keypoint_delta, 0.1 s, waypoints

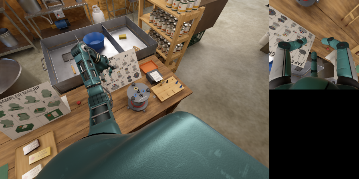R -197 579 477, 1 100 0, -81 1 -59, 50, tips 0 -33 152, 29 17 152, -28 16 152. Base. Head -46 57. Camera 900, 0 84 54, 100 0 0

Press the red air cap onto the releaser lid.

R401455487476500525523499474t500500500i500500500m500500500 B500500500 E503500
